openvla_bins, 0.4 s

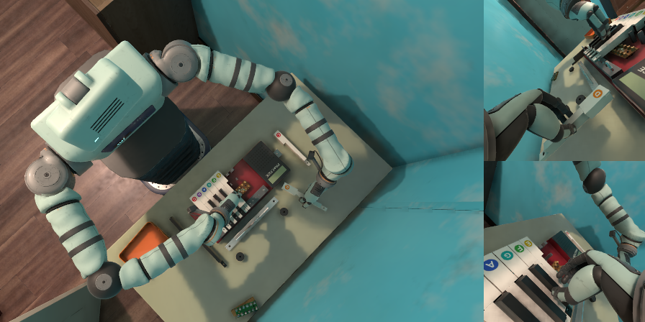R -36 134 1125, 2 9 100, 71 -70 5, 15, tips 12 26 104, 20 53 105, 6 53 106. L 216 123 1141, -10 25 96, 47 -84 27, 8, tips 13 -29 104, 21 -49 105, 5 -50 105. Base. Camera 1208, 1 -13 -99

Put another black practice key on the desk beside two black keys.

128 129 135 128 128 128 47 128 128 128 128 128 128 128 128 128 135 133 157 128 127 119 0 128 128 128 128 128 128 128 128 128 128 128 128
